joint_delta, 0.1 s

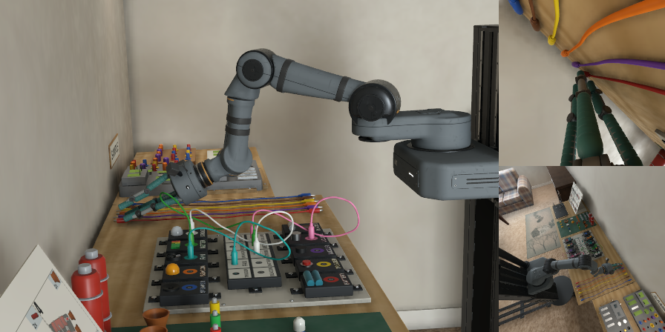R joints -3 25 66 105 137 68 -104, 810 -123 28, 91 1 -41, -41 0 -91, 23. Torso joints 711. Camera 596 1640 515, -5 -98 -21, -100 6 -3

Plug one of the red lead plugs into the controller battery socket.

R500499514488502502498500
